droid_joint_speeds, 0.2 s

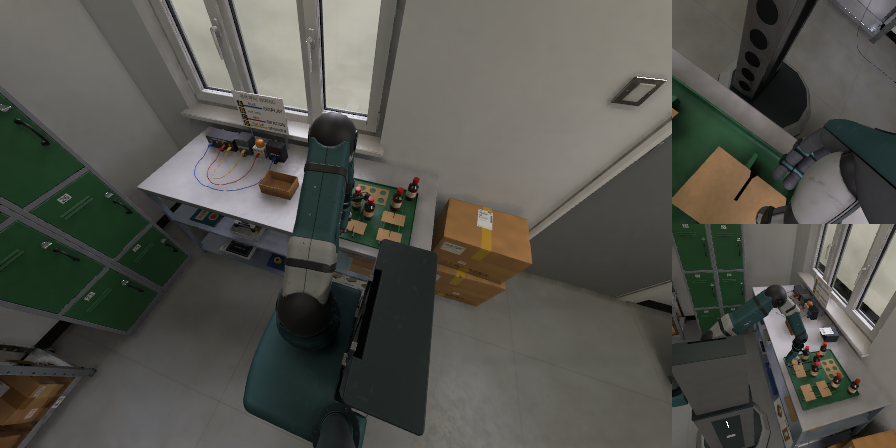R joints 82 50 104 37 -166, 98 -458 798, -9 -44 -89, 8 89 -45, 30, tips 15 23 124, 21 69 126, 4 69 125. Torso joints 664. Base. Head -72 54. Camera -37 104 1606, 18 -55 -81, -95 -32 0

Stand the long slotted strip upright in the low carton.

[-0.01, 0.06, -0.06, 0.04, -0.03, 0.76, 0.000, 0.011, -0.004, 0.000, -0.012, -0.004, 0.000, -0.006, 0.001, 0.000, 0.000, 0.000, 0.00, 0.00, 0.00]
